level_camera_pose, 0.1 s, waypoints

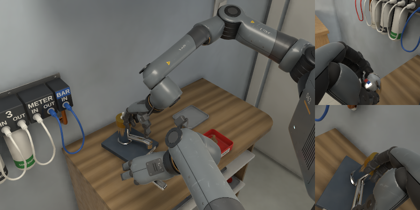R -54 664 723, -1 100 0, -75 0 66, 61, tips 17 6 123, 27 87 125, 6 79 124, -16 82 121. L -39 613 511, -22 81 54, 92 -1 38, 32, tips 16 -22 123, 26 -71 124, 6 -70 125, -14 -43 57. Base. Camera 796, 1 61 79, 100 -2 0
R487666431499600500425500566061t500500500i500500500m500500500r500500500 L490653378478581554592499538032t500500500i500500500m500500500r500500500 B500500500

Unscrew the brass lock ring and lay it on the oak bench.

R490667438500600499426501568066t500499500i500499500m500512501r500505500 L490653378478581554592499538018t507455479i498526491m500523490 B500500499
